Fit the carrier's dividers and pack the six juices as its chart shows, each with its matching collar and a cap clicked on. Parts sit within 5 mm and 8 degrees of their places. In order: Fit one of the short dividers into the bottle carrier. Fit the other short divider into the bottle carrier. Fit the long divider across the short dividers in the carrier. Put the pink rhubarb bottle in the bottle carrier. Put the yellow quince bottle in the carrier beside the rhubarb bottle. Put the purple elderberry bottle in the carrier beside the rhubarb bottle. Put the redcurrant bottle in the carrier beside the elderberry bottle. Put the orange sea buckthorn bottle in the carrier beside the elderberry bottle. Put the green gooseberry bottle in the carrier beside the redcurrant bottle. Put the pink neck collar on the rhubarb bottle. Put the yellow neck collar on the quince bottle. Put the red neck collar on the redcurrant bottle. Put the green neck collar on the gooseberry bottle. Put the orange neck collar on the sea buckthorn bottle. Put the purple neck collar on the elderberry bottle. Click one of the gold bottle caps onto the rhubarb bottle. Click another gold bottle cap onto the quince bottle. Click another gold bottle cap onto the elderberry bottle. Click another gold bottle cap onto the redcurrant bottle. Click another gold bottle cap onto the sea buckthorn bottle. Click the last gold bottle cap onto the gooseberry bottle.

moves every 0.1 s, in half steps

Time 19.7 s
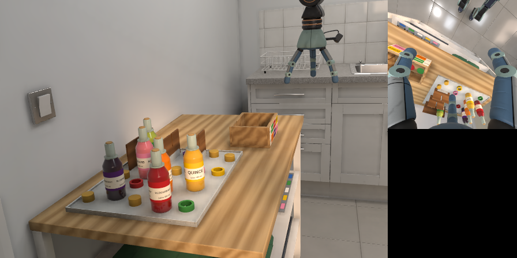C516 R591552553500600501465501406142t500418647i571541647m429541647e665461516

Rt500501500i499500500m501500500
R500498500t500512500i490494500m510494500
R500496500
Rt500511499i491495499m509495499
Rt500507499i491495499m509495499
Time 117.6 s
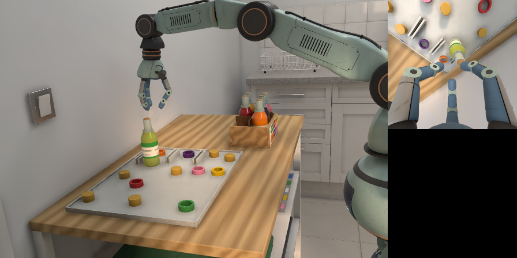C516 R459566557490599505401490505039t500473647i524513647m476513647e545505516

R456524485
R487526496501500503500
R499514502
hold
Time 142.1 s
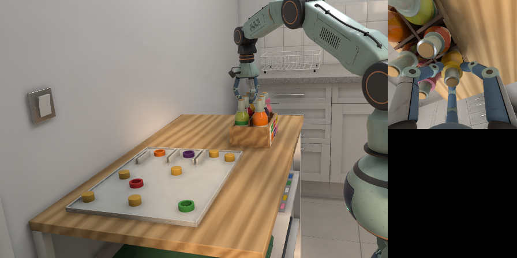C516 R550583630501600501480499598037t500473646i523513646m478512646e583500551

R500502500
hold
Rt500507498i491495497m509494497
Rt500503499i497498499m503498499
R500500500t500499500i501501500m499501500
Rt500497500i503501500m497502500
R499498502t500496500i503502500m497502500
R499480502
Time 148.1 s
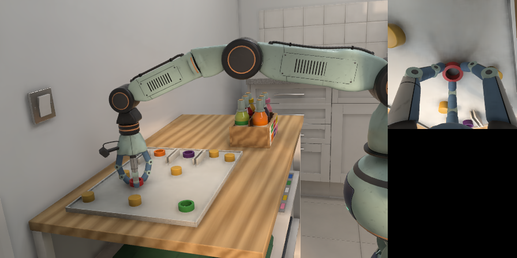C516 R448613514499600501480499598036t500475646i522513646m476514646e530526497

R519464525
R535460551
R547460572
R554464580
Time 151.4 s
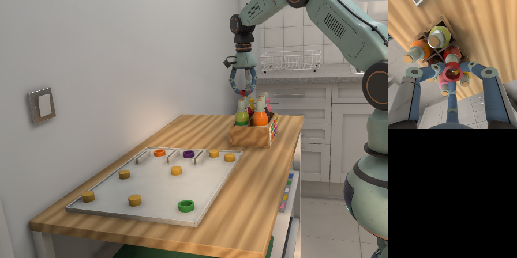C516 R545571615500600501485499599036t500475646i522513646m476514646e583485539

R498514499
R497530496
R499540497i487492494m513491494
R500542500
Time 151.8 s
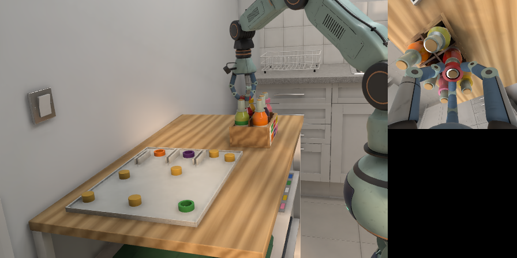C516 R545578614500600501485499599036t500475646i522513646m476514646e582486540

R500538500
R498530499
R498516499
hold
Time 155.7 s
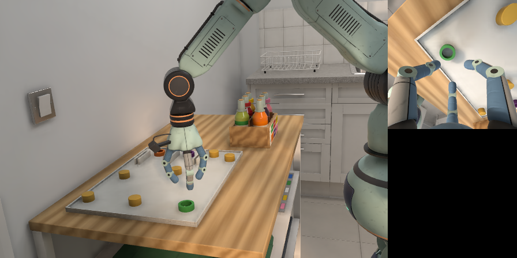C516 R488601476500600502484498599054t500465647i530517647m470518646e554479480

R482536455
R495530487
R500518500
hold
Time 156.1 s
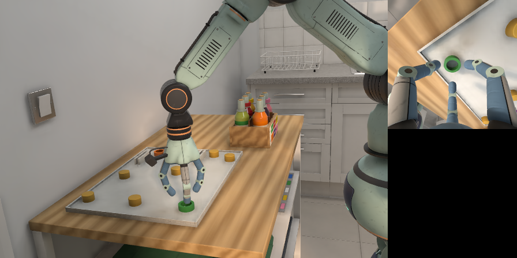C516 R487606472500600501484499599054t500465647i530517647m470518646e550484477

hold
hold
R499510502
R501520503
R500528500
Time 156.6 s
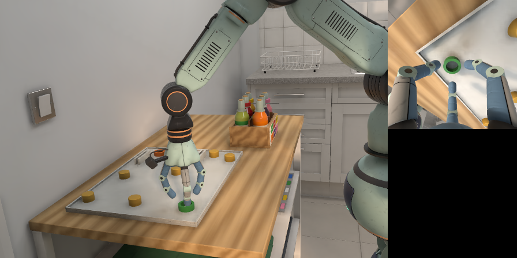C516 R487608472500600501484499599054t500465647i530517647m470518646e549485477

R500530500t500505500i496498500m503498500
R500528500
R500518500t500505500i496498500m503498500
R500510500t500505500i496498500m503498500
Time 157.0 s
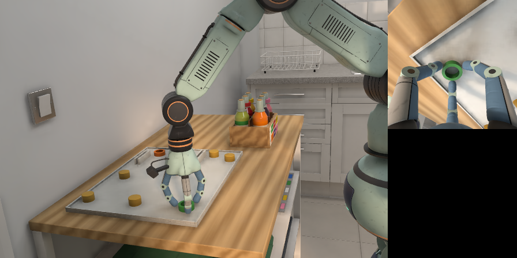C516 R487614472500600501484499599046t500470646i527515647m472516646e547488477

Rt500505500i496498500m503498500
Rt500505500i496498500m503498500
Rt500505500i496498500m503498500
Rt500501500i499500500m500500501
Rt500504498i494496497m505497498
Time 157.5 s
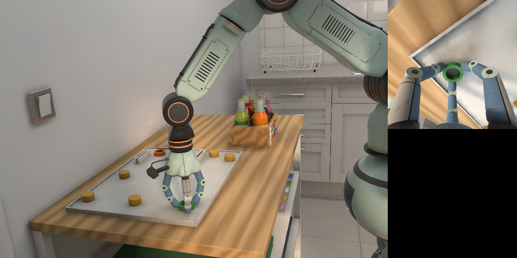C516 R487614472500600501484499599039t500475647i524514647m475515647e547488477

R500500500t500508496i489493495m511494495
R500488500t500511496i486491494m514492494
R502474505
R514464534i487493494
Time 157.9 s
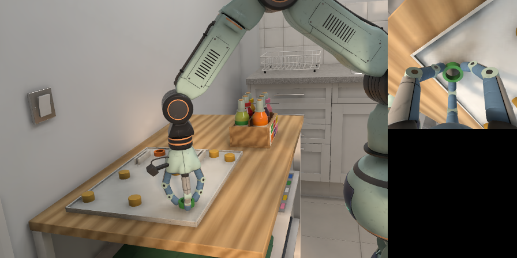C516 R487612473500600501484499599036t500476646i523513646m476514646e548486477

R526456564t500510496
R534458584
R541462594
R541466596
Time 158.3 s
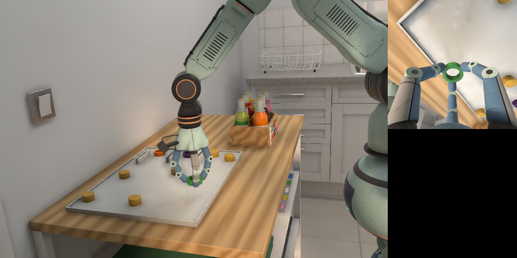C516 R494603490499600501484499599036t500476646i523513646m476514646e556478485

R541466598
R541468598
R541468598
R541466598
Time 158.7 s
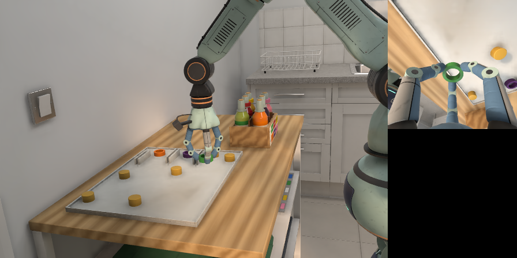C516 R503595511499600501484499599036t500476646i523513646m476514646e564472494

R541466598
R541468596
R541468598
R540468596
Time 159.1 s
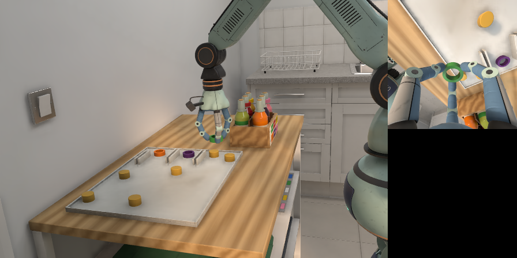C516 R512588533500600501484499599036t500476646i523513646m476514646e572469502

R539468597
R541468598
R541468598
R541466598
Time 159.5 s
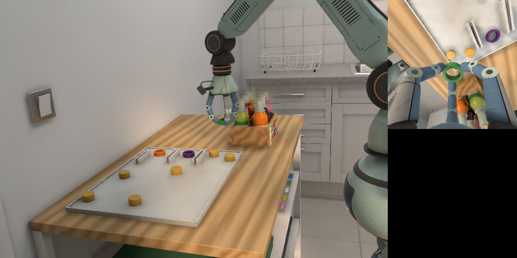C516 R521581555500600501484499599036t500476646i523513646m476514646e577469509

R540468596
R541468598
R541468598
R541470598
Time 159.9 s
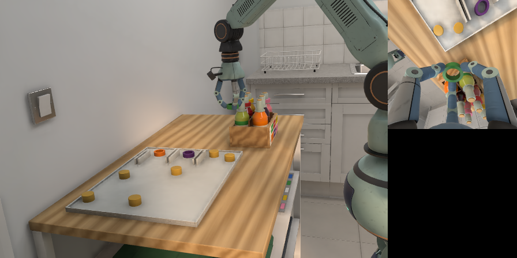C516 R530574576500600501484499599036t500476646i523513646m476514646e580470517

R540472596
R539476593
R536482585
R523502554
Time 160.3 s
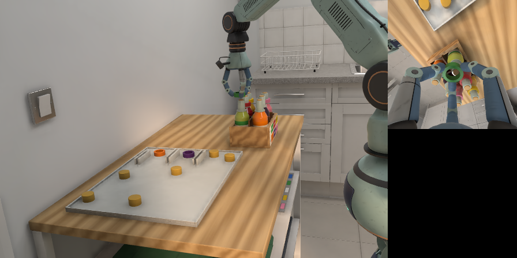C516 R538568596500600501485499599036t500476646i523513646m476514646e582475527

R509516522
R500514504
R500506500
R500502500
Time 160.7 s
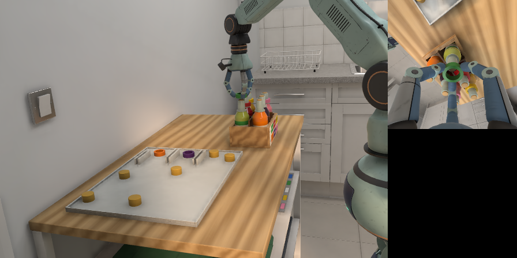C516 R540571599500600502484499599036t500476646i523513646m476514646e582477529

hold
hold
R498514499
R499530497
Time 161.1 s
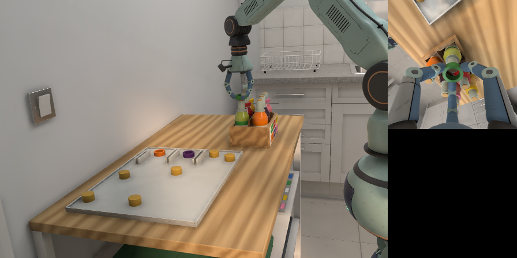C516 R539573599500600502484498599036t500476646i523513646m476514646e582477529

R498542499
R500544500
R500540500
R500530500
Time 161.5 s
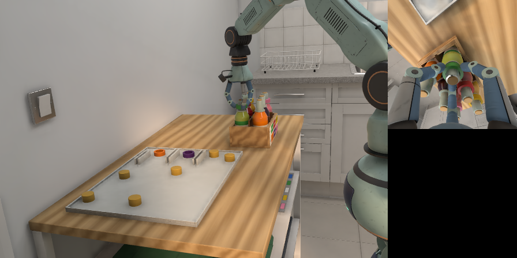C516 R539582599500600502484498599036t500476646i523513646m476514646e580480532

R500516500
Ri488493495m514494495
hold
hold
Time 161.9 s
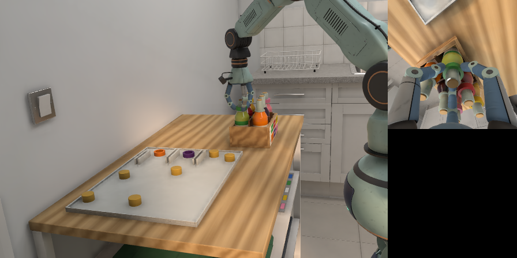C516 R539583599500600502484498599038t500475646i523514646m476514646e580480532

Rt500505498i493496498m507496498
Rt500499500i499500500m500499500
R500500500t500498500i502501500m498501500
R500498500t500496500i503502500m496502500
R500482500t500496500i504502500m496502500
R498460499t500501500i499500500m501500500
R487438496500502500500t500500501m503498500
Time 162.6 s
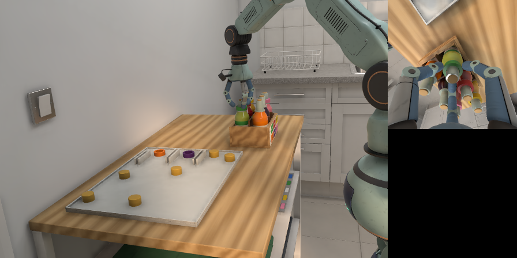C516 R539579599500600502484498599045t500472646i526515646m472516646e581479531

R468430493501506503500i498499500m503498500
R436464489501512503500t500498500
R410508484501518503500t500495500i504502501m497502501
R401534484502520505500
